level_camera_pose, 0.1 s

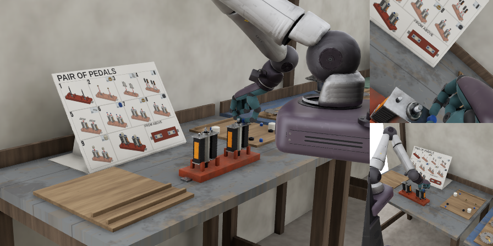R 180 347 1418, -1 100 4, -74 -3 67, 2, tips 18 34 106, 18 57 108, 7 45 63, -10 43 56, -22 41 51. Base. Camera 1261, 0 24 97, 100 -1 0
R545587605499600504426497567002t500500500i500500500m500500500r500500500l500500500 B500500500

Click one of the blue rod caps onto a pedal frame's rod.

R545585605499600504426497567009t500494501i499505500
